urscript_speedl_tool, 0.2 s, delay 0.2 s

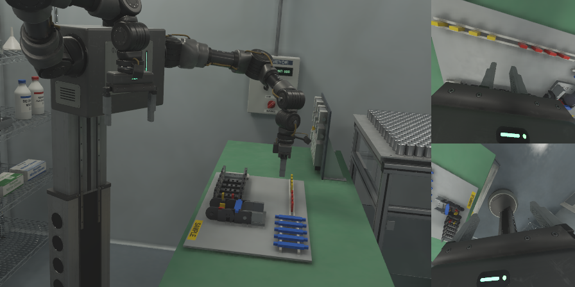R -205 278 1241, 1 100 0, -81 1 -58, 110. L 294 583 1811, -1 100 0, -13 0 -99, 30. Base. Camera 687, 2 26 97, 100 -6 0

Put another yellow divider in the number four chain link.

speedl(in_tool([0.000, 0.000, 0.000, 0.00, 0.00, 0.00]), a=5) # right
rq_move(0) # right
speedl(in_tool([0.025, -0.015, 0.148, 0.00, 0.00, 0.00]), a=5) # left
rq_move(186) # left
set_base([0.000, 0.000, 0.00])
